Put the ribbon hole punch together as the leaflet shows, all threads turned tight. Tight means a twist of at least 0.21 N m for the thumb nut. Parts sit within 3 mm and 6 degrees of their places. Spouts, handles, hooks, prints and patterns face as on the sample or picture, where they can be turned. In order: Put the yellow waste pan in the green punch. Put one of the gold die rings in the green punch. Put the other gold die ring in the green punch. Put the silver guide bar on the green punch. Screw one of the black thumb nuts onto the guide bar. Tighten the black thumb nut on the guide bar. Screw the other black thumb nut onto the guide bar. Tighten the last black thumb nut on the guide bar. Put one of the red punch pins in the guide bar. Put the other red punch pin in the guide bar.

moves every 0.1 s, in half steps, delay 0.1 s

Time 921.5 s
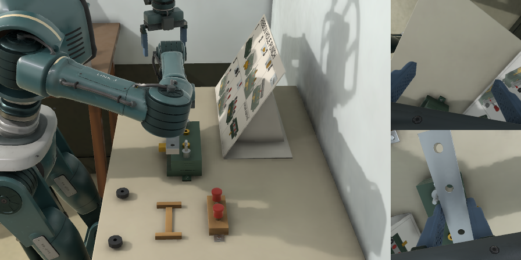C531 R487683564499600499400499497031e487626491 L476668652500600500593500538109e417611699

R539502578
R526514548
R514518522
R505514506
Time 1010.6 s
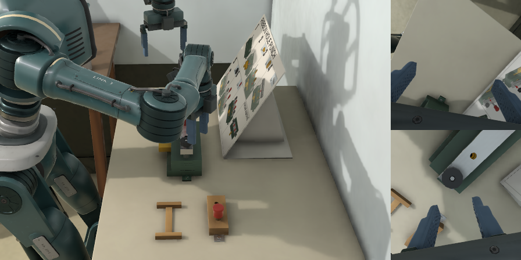C531 R502684548500600500546500589047e484626479 L476668652500600500593500538109e417611699

R525512394498454501500
R525514394497454500500
R523516395499454498500
R523520395500454500500
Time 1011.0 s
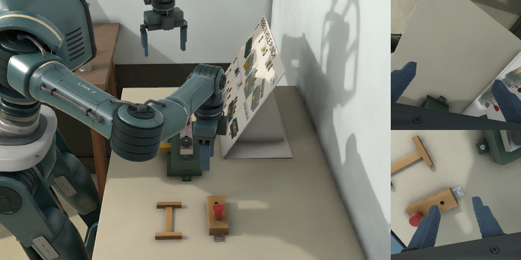C531 R507687525500600500514500599047e474624461 L476668652500600500593500538109e417611699

R522522403500458500500
R519522418500464500500
R514522442499474498500
R508520464499484498500
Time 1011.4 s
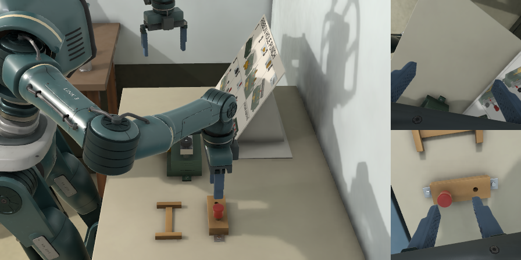C531 R511692504500600500483500599047e463623449 L476668652500600500593500538109e417611699

R504514482500492500500
R502506493
hold
hold
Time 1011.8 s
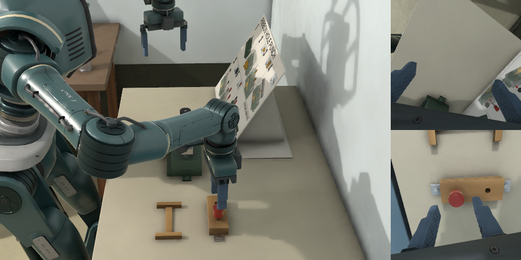C531 R512694501500600500479500598047e462624449 L476668652500600500593500538109e417611699

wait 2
R500510500
R500520503
R500526503
R500528500e504506505
